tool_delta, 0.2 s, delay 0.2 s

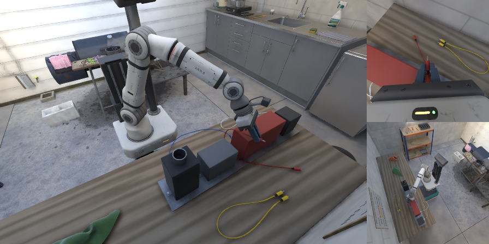R 271 518 443, 48 81 -34, -49 -7 -87, 12. Base. Camera 1596, -3 69 72, 100 4 0

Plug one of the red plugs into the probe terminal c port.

R426527431484497518488
